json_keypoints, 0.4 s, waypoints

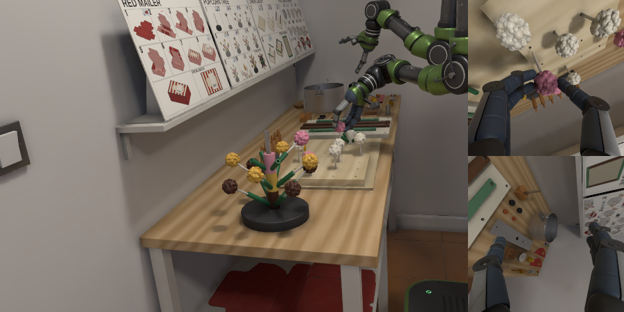R 458 -507 308, 68 -52 -52, 41 -31 86, 126, tips 0 -75 146, 12 74 147, -12 74 147. L 428 50 138, 52 11 -85, 43 82 37, 31, tips 0 25 145, 12 -23 146, -12 -24 147. Base. Camera 191 1496 507, 38 -88 -29, -92 -36 -12
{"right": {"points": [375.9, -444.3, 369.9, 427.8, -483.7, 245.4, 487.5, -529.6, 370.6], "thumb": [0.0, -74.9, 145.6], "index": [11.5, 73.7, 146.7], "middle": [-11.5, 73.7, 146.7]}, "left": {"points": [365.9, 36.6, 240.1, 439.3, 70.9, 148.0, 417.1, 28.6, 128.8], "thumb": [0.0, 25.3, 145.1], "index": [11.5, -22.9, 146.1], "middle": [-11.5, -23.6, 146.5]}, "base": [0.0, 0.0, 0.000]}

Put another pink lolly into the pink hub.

{"right": {"points": [376.4, -444.3, 369.6, 428.2, -483.9, 245.2, 488.0, -529.7, 370.4], "index": [11.5, 73.6, 146.8], "middle": [-11.5, 73.6, 146.8]}, "left": {"points": [451.1, 89.7, 275.1, 515.6, 150.2, 191.9, 505.3, 121.6, 171.2], "thumb": [0.0, 15.8, 142.6], "index": [11.5, -16.4, 144.6], "middle": [-11.5, -15.3, 144.6]}}
